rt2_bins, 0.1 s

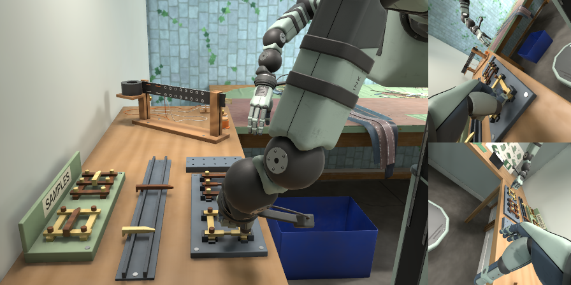R 327 -207 68, -1 0 -100, 36 93 -1, 81, tips 13 -10 103, 18 89 104, 3 90 105, -11 90 102. L 421 297 27, 12 -15 -98, -7 98 -16, 0, tips 29 -56 83, 18 -36 53, 4 -34 54, -8 -32 49. Base. Camera 440 859 399, 3 -94 -34, -100 -3 1

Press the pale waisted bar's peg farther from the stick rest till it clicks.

0 128 128 128 128 128 128 0 128 128 128 128 128 128 128 128 128 128 128 128 128 128 126 128 128 128 255 128 128 128 128 128 128 128 128 128 128 128 128 128 128 128
